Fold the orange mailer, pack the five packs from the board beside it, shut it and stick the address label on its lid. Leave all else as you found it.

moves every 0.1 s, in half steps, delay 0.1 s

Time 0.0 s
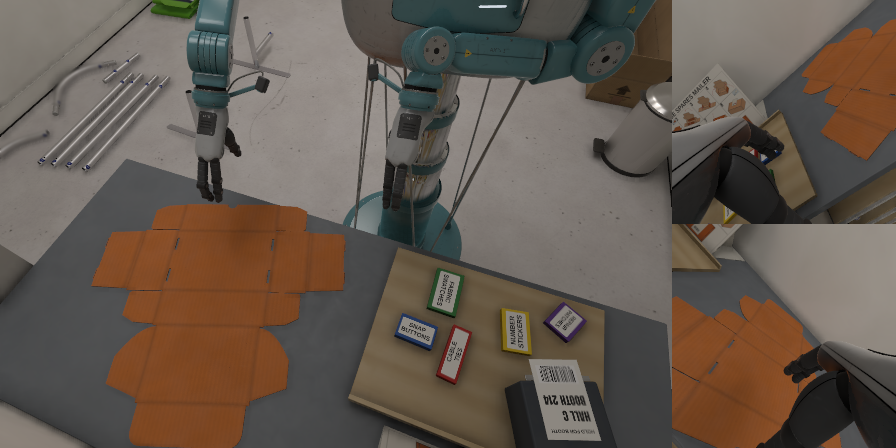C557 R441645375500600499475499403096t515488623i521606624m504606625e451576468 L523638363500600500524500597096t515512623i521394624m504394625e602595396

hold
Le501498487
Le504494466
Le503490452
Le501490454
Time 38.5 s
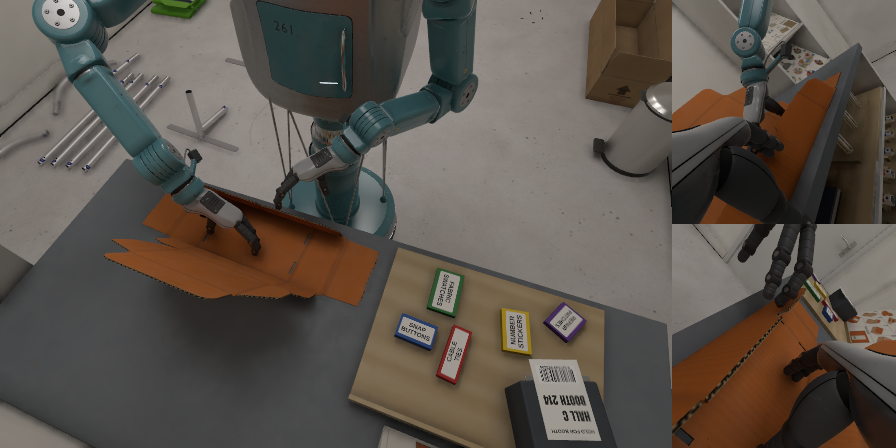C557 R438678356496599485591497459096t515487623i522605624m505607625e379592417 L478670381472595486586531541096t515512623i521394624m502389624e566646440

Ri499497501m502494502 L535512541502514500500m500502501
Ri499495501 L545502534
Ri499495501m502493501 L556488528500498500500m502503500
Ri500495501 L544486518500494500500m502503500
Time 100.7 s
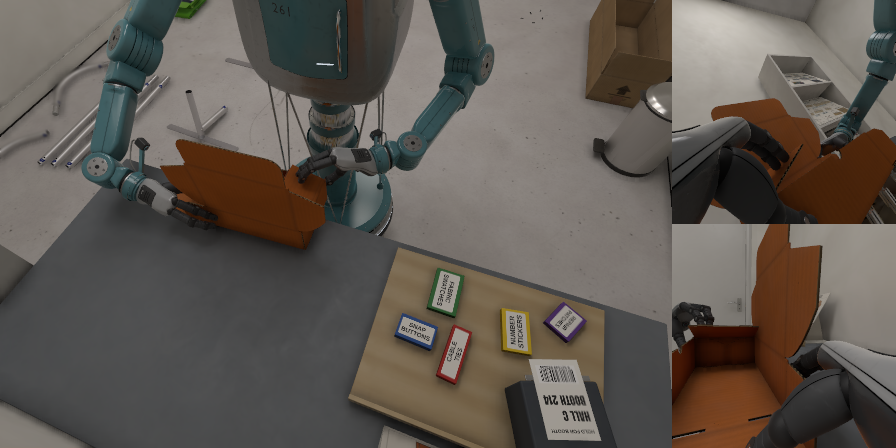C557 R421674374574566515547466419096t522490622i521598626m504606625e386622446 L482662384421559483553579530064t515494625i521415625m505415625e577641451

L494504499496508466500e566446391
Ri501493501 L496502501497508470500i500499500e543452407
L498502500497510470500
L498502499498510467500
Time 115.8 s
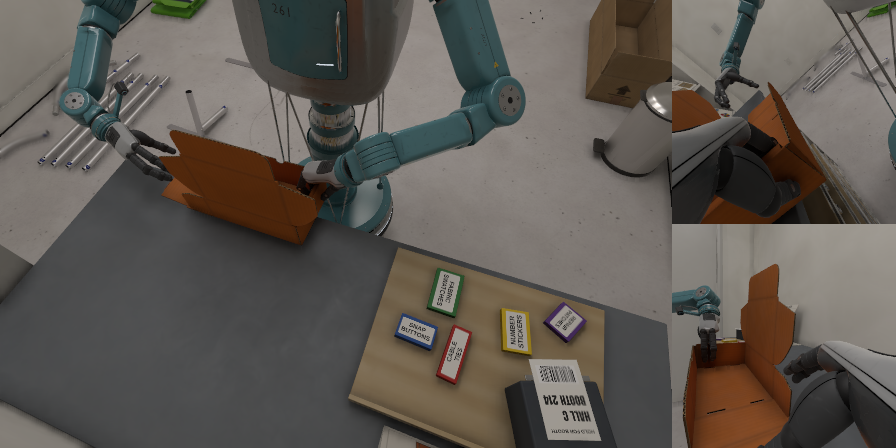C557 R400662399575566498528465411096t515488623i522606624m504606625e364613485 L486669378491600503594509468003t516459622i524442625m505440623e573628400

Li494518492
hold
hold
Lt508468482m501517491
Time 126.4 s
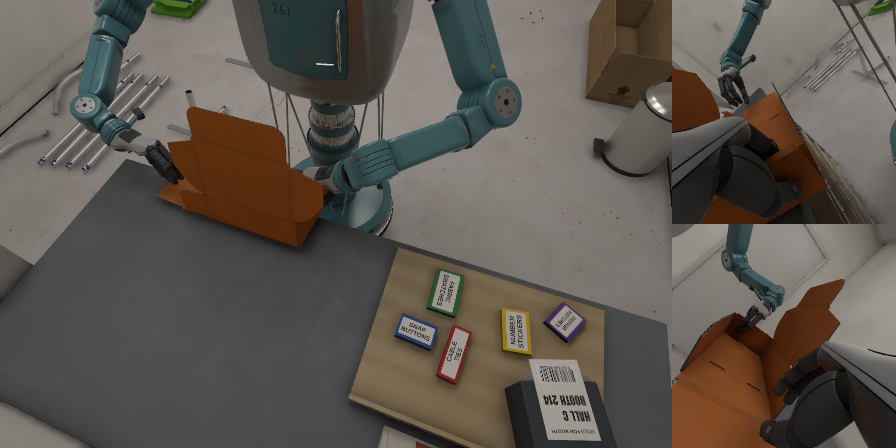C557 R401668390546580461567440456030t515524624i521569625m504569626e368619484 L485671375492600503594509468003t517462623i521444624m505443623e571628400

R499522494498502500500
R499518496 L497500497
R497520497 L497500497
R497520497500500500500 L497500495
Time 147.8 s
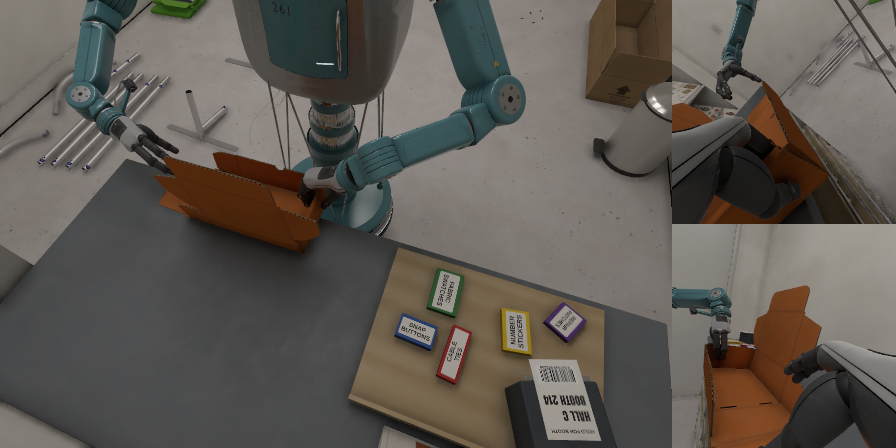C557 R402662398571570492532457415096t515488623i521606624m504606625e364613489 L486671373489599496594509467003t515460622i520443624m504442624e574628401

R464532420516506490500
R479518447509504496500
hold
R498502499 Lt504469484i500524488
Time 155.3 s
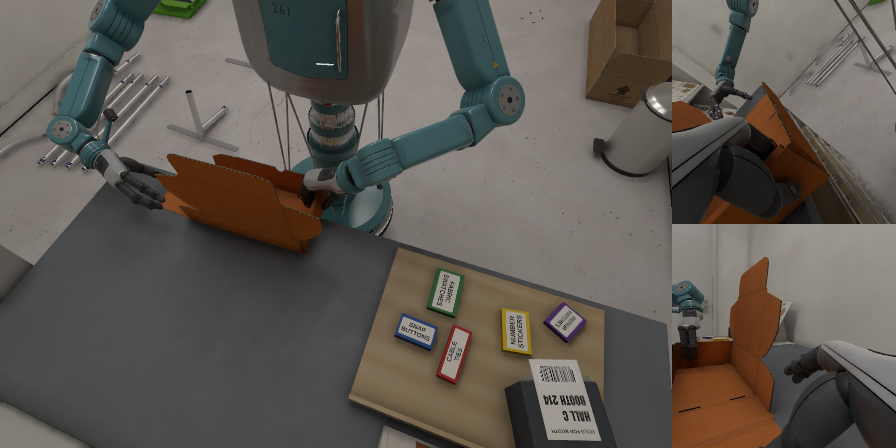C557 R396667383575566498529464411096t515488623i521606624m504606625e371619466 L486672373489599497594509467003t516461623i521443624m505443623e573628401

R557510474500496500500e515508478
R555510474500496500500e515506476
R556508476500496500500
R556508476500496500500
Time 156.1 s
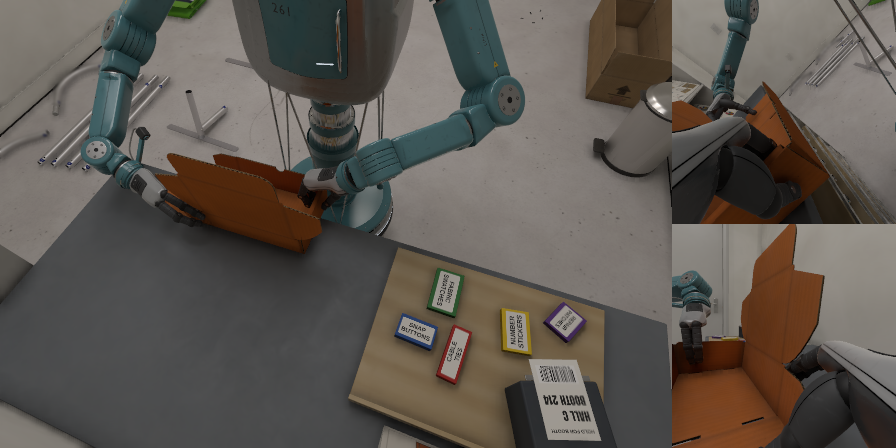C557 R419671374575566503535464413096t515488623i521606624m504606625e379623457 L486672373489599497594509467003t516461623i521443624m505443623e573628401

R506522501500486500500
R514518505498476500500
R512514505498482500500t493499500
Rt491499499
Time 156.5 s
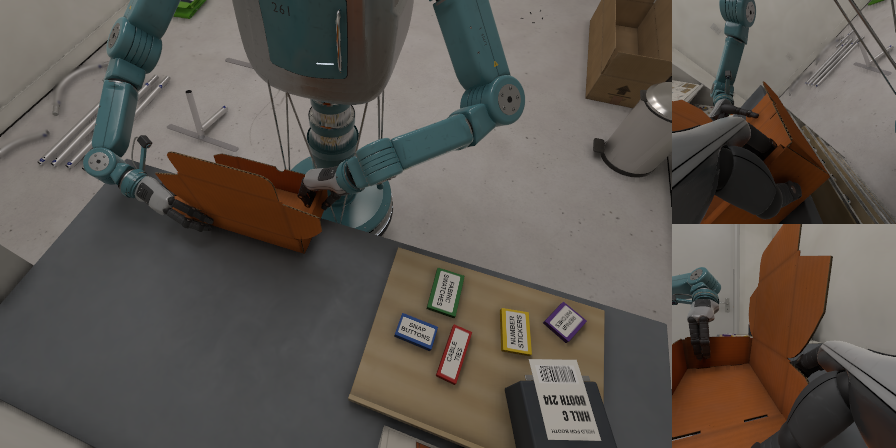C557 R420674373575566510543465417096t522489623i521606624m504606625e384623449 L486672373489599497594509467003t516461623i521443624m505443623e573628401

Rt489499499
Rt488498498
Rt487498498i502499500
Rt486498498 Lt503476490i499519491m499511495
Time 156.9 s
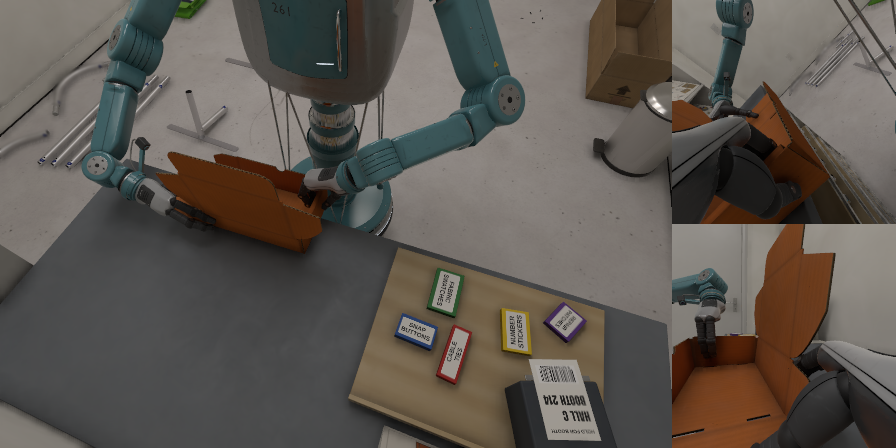C557 R421674373574566513545465418096t522489623i520607624m504606625e385622447 L486672373489599497594509467003t516461623i521443624m505443623e573628401

Rt488499498 Lt502483494i499515494m499508496
Rt486500498i502499500 Lt501487496i500512495m499506497
Rt488501499i503499501 Lt501489497i501510496m500505498
Rt483502499 Lt501490497i500508497m501503499
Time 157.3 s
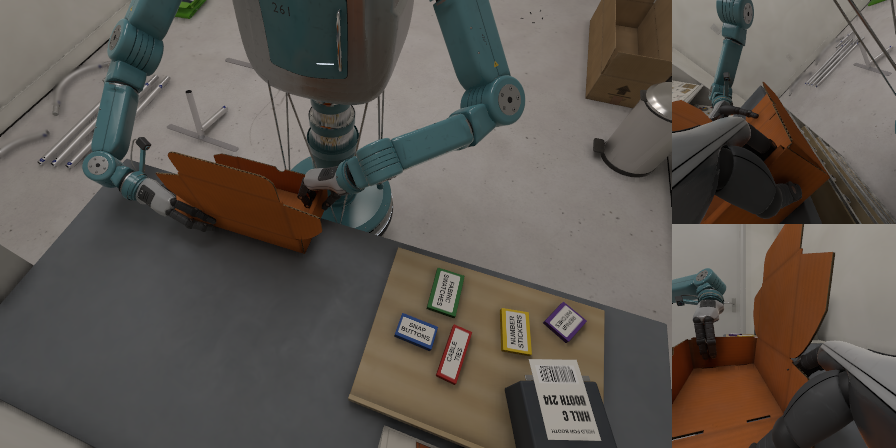C557 R421674373575565512544465417096t521488622i520606624m504606625e385623448 L486672374489599497594510467004t515462623i521443624m503442624e573628401

Rt482502498 Lt501491497i499507497
Lt501492497i499506497
Rt485501498 Lt500493498i500506498
R503512505494496499500t486501498 Lt500494498i500506498m500503499
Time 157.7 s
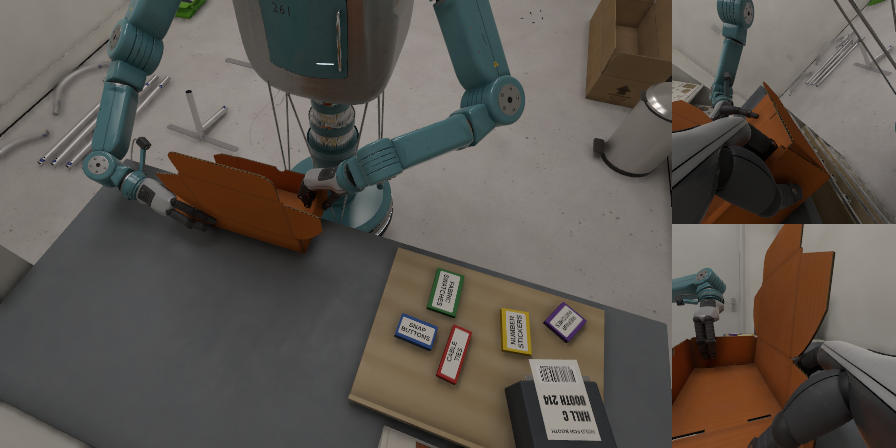C557 R421674373574566513544466417096t521489623i521607624m504606625e385623448 L486672373489599497594510467005t516463624i521442624m504442624e573628401

R503510505494492499500t488500498 Li500505498
R506510507494488501500t489500498i502497501 Lt500494498m500502499
R508510506494486501500t491499498
R508510506494486499500 Lt500495498
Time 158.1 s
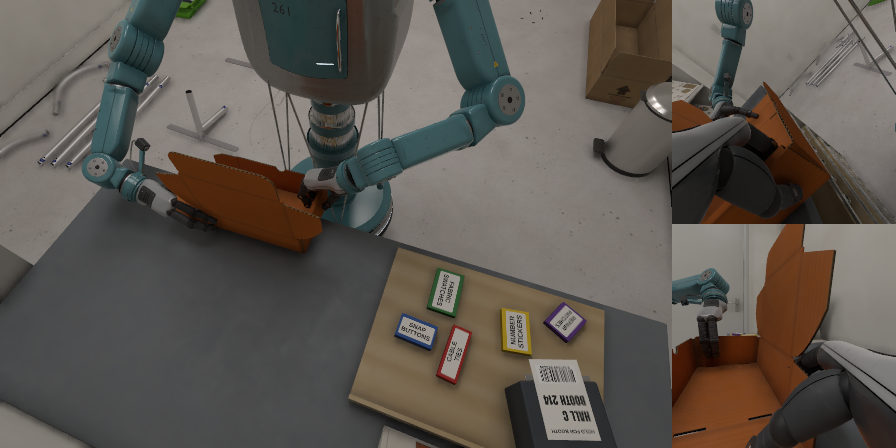C557 R421674373574566515547466418096t522490623i520608623m504606625e386622446 L486672373489599497594510467006t516463624i522442624m504441625e573628401

Ri504495502
Rt489500499i504494502 Lt500494498m500503498
R508508508t489501499 Lm500503499
Rt489502500i505493502
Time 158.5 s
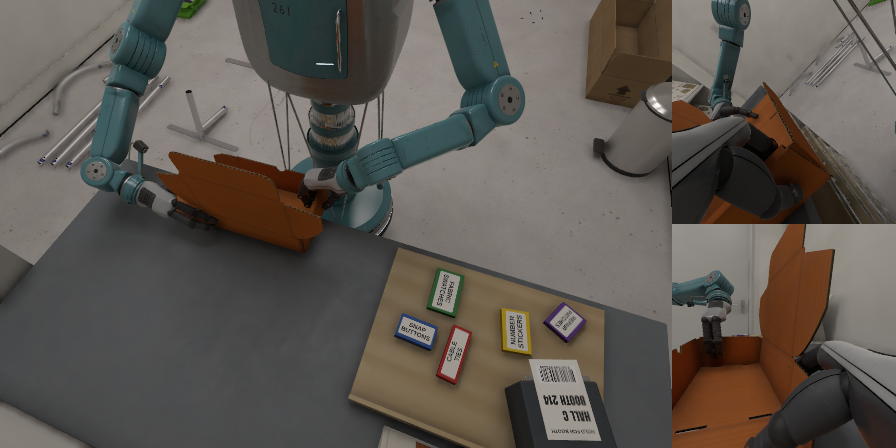C557 R421674373574565516549465420096t524490622i520608623m504606625e388622443 L486672374489599497594510467006t516463623i522443624m504442624e573628401

Rt489503500
Ri505493503
Ri505492503
R506508507496494501500
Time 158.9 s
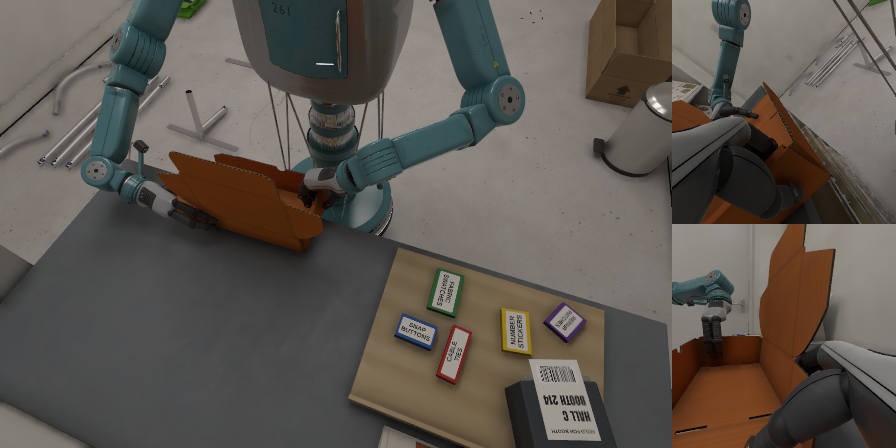C557 R421674373574565517549465420096t523490623i520608623m504606625e388622443 L486672374489599497594510467006t516463623i522443624m504442624e573628401

hold
Ri502494501
hold
Ri502493502
Ri501491502
Ri501490503
Ri500488503
Ri500487503
Ri500486503
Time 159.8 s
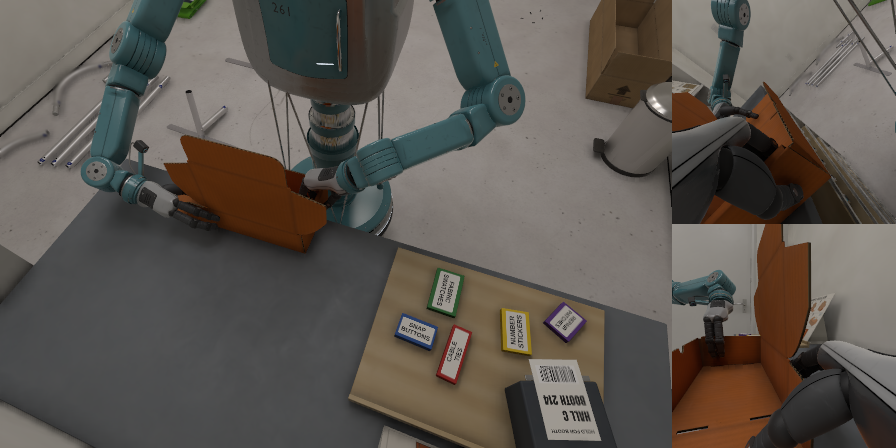C557 R422674373574565517550465421096t522490622i522602625m504606625e389621443 L486672373489599497594510467006t516463624i522443624m504442624e573628401

hold
Ri500487503 Lt499494499
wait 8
Lt498493498i499505499m500503498
Lt499487495i499509497m500505497
Lt501474489i498517493m500509495
Lt504464481i498524488m501513494
Ri500488502 Lm501513494
Lt504465481i499524488
hold
Lm501513493
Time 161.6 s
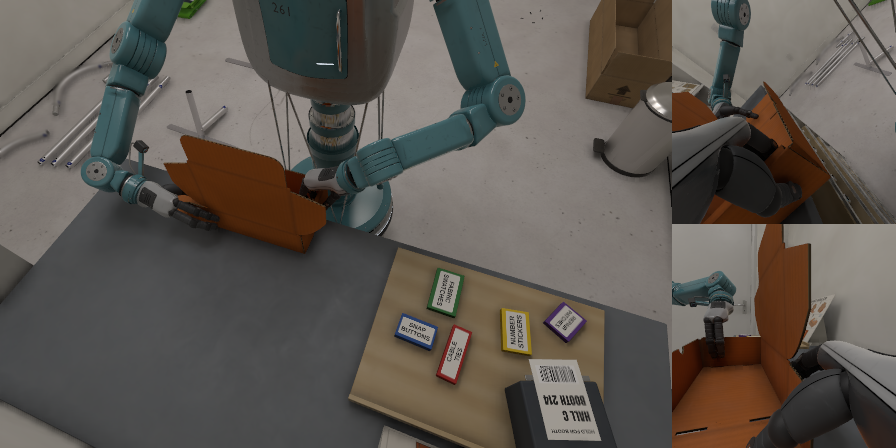C557 R422674373574565517550465421096t522490622i521602625m504606625e389621443 L486672373489599497594510467003t515462624i522444625m504443624e573628401

hold
R498506509499508502500
R492500510499522502500
R475488516498528500500i501490502e444510584
R453476520498526499500t498502500i501492502e446496573
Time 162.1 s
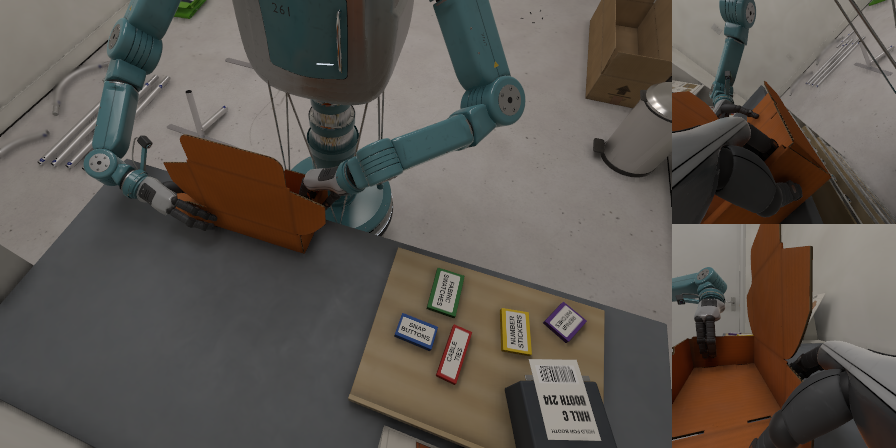C557 R420673374574567508540465415092t515492622i521593627m504606625e381623454 L486672373489599497594510467003t516461624i522444625m505443624e573628401

R432470525498516499500t502499501i500501500e455486554
R415476531498506499500t501496501i500512498e469482534
R418486534501508498500t503495500i500515497e475482531
R434494534507514496500t498497500e475486541
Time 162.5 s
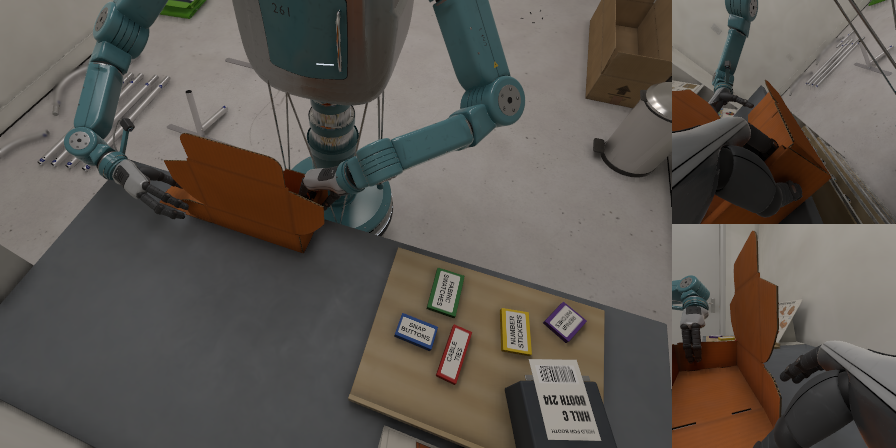C557 R406668379575566501532464412096t516490623i521598626m504606625e374621462 L486672373489599497594510467003t516461624i522444625m506443624e573628401

R466500531512522497500t499499499
R497506523516528496500t498500500
R513510521517530496500
R517510520519532495500
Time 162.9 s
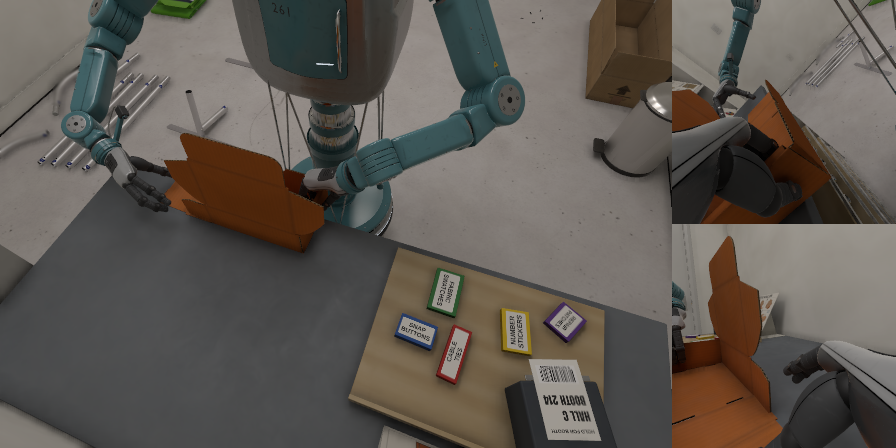C557 R400668384576565494515472405096t515488623i522605624m504606625e369619473 L486672373489599497594510467003t516461624i522444625m506443624e573628401

R517512520519534495500i500501500
R517512520517534496500
R517510520517532496500
R517510520517532496500 Lt504465481
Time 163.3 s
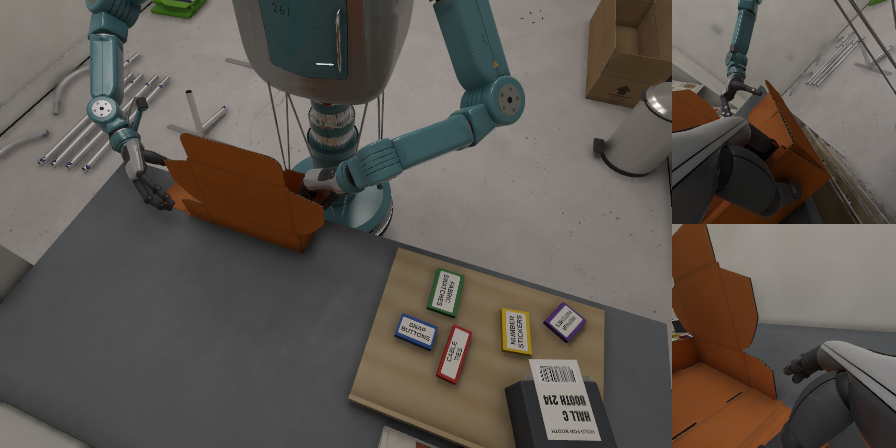C557 R404671388575564484491486401096t515488623i522606624m504606625e366616484 L486672373489599497594510467003t516461624i522444625m506443624e573628401

R517512519517532496500
R516512517517532496500
R510508514514524497500
hold
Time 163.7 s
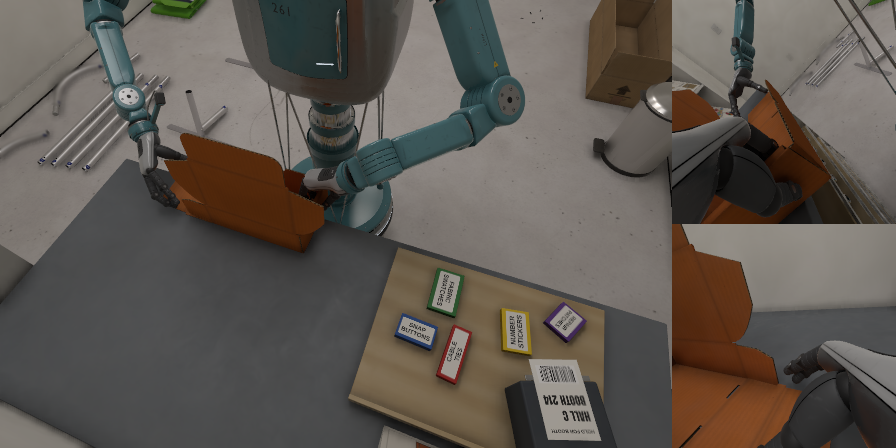C557 R407673392573564474468498405096t515488623i522606624m504606625e361609487 L486672373489599497594510467003t516461624i522444625m506443624e573628401

R500500502
hold
hold
Rt500499499i500501499m500501500
Rt500493497i500508496m500505498
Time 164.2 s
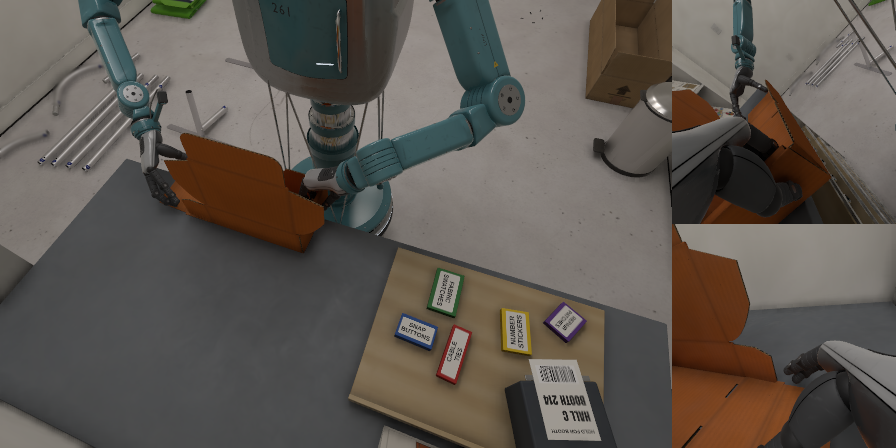C557 R407673392572564474466500406096t515488623i522606624m504606625e360605486 L486672373489599497594510467003t516461624i522444625m506443624e573628401

Rt500485492i500517490m500513493
Rt500480487i499517488m500518488
Rt499483487i500516487m500518487
Rt500490490i500510491m500513489 Lt505465481
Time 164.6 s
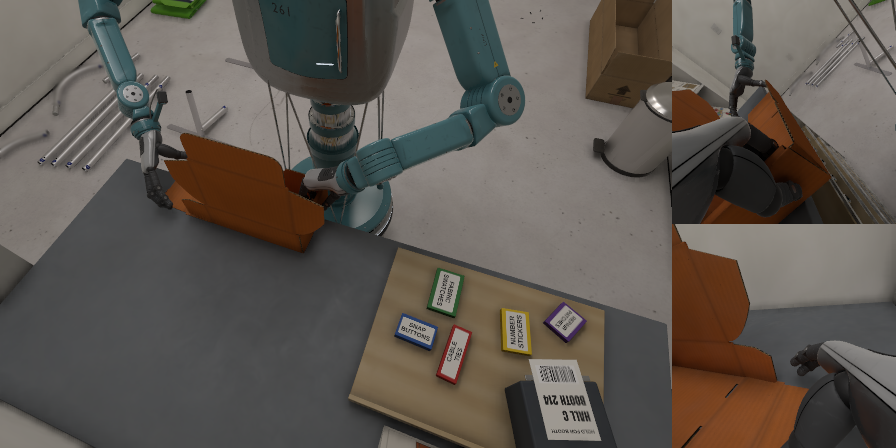C557 R407673392572564474466500406096t515472614i521622614m504621616e360605486 L486672373489599497594510467003t516461624i522444625m506443624e573628401

Rt500494494m500507494
hold
hold
R524508498500502500500
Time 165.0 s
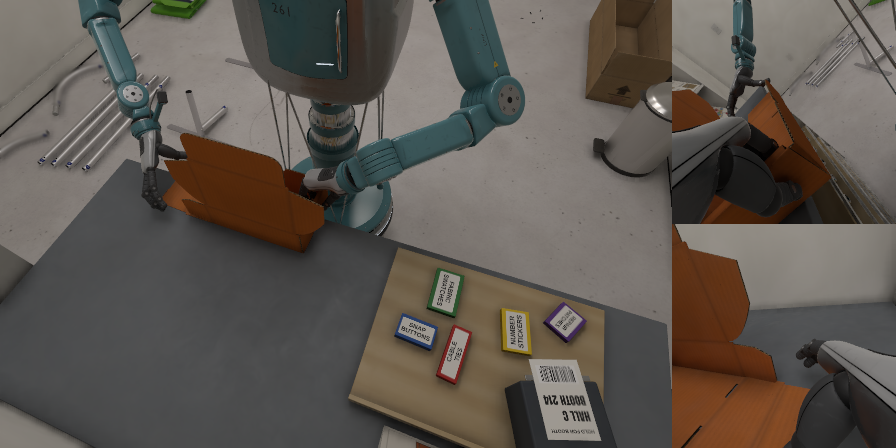C557 R407673392572564474466500406096t515464606i521630607m504631608e360605486 L486672373489599497594510467003t516462624i522444625m506443624e573628401

R546514495500504500500
R550510492
R541506490e502500467
R535504490e504502472
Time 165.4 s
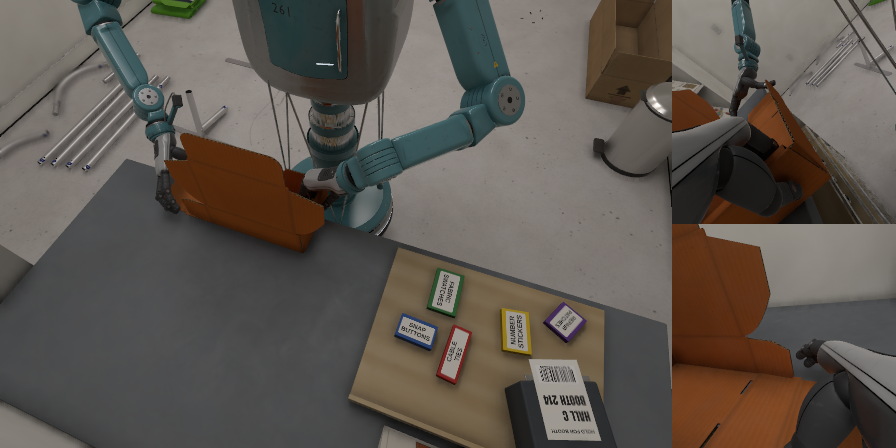C557 R415675391572564472464500407096t515464606i521630607m504631608e360605480 L486672373489599497594510467003t516462624i522444625m506443624e573628401

R530502489e504502474
R530500489500502500500e504502474
R530500489e505502476
R521500493t503500500e504502483 Lt507464480i497522488
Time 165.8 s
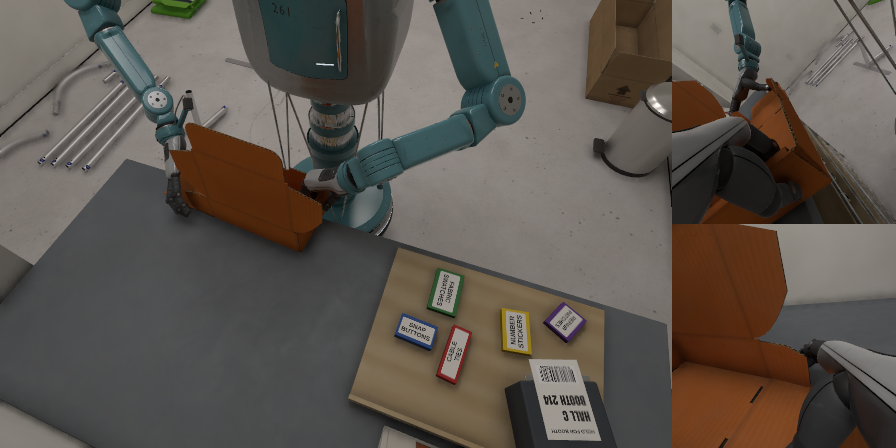C557 R421675389572564472464500407096t513464606i521630607m504631608e361606475 L487672373489599497594509467003t515462624i522445624m506443624e574628401

Rt504500500e502500493
hold
Rt503500500
hold
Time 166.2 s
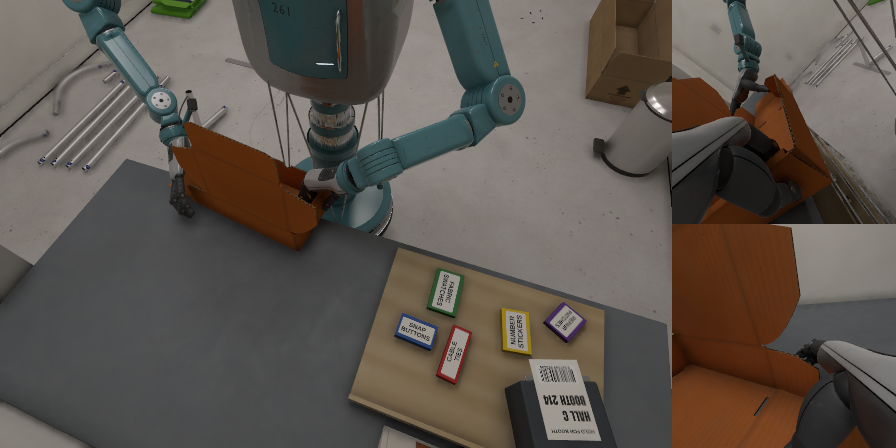C557 R423675389572564472464500407096t515463606i521630607m504631608e361606473 L486672373489599497594509467003t515462624i522445624m506442624e573628401

hold
R503500503
R505500511
R506500517
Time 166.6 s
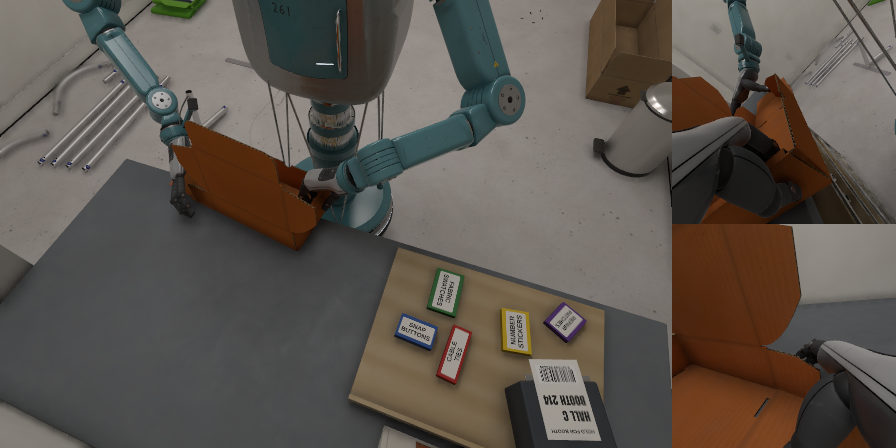C557 R423675389572564472464500407096t515463606i521630607m504631608e361606473 L486672373489599497594509467003t515462624i522445624m506442624e573628401

R507500519t502501501
R505502513
Lt509464480m499516492
hold
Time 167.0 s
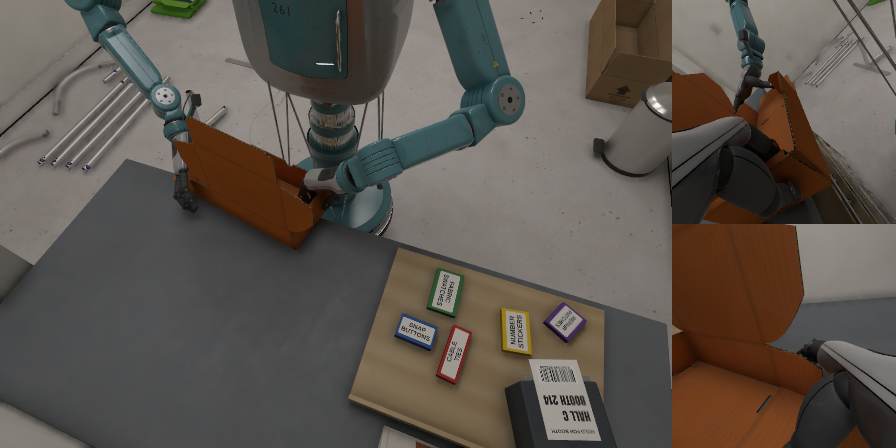C557 R425675392571564472464500407096t516464606i521630607m504631608e361606475 L486672373489599497594509467003t514462624i522446624m506442624e573628401

hold
R490500484 Li498521489m501515493
R480500468t501500500
R476500459
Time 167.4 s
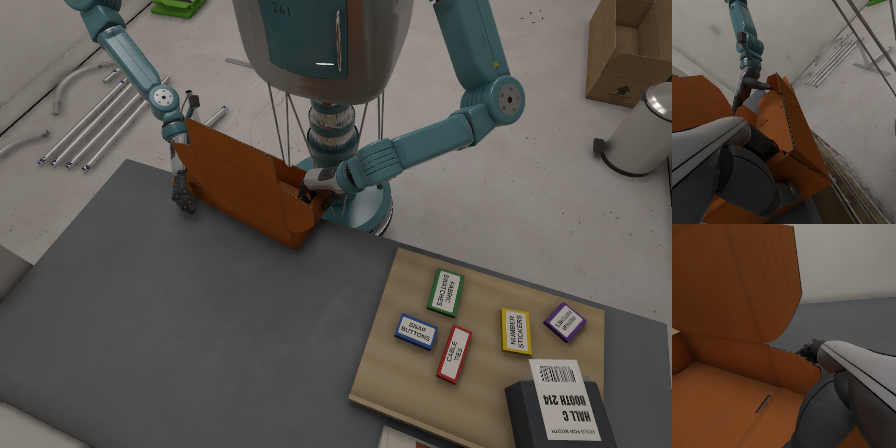C557 R423675390572564472464500407096t516464606i521630607m504631608e361606475 L486672373489599497594509467003t514462624i520445624m503442625e573628401

R477500458
R477500458 Lt510464479i500523487m502513493
R478500462
R471500482
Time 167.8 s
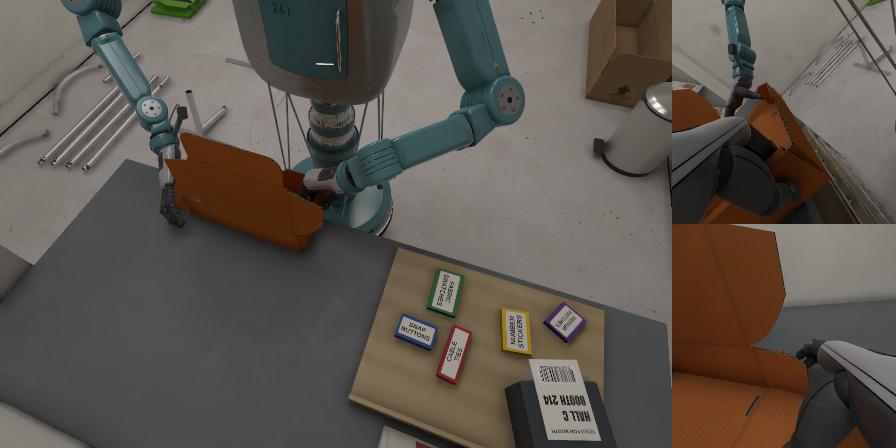C557 R418675381572564472464500407096t516464606i521630607m504631608e362606471 L486672373489599497594509467003t516462624i520444624m504443624e573628401

R464500503t500500501
R460500514t500500501 Lt507465481m500513493
R463500515t499500500
R476500510
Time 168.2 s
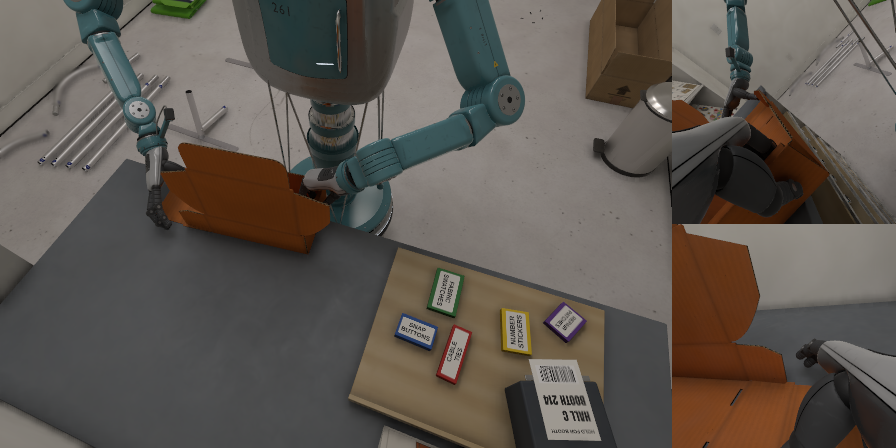C557 R410675382571564472463500407096t516464607i521630607m504631608e362607475 L486672373489599497594510467002t517461623i521443625m503444624e573628401

Lt506465481m501511494
hold
hold
R515500494500488500500
